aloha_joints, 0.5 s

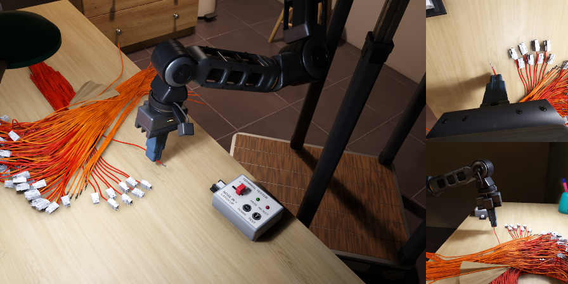R joints -107 47 64 90 -42 -97 75, 546 559 38, 14 14 -98, 61 76 19, 1. Torso joints 303. Camera 388 1179 697, 4 -72 -69, -98 -15 10
[-1.873, 0.824, 1.122, 1.569, -0.740, -1.699, 1.306, 0.01, 0.303]

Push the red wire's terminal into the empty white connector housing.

[-2.170, 0.650, 1.162, 1.780, -0.689, -1.541, 1.533, 0.00, 0.303]
